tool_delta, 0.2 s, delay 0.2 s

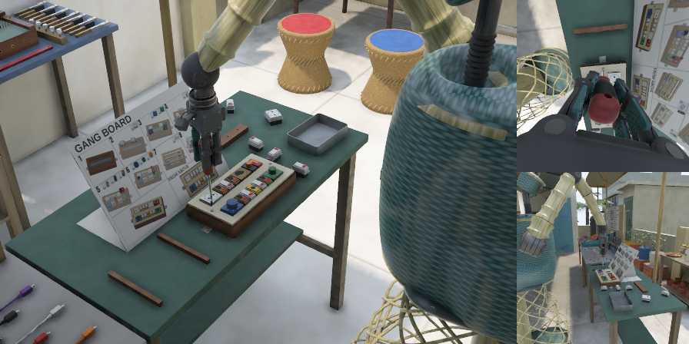R -139 884 1289, 1 100 -1, -53 1 85, 30. Base. Camera 1905, -1 59 81, 100 2 0

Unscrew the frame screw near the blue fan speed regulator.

R500500523500500500470 B500500500
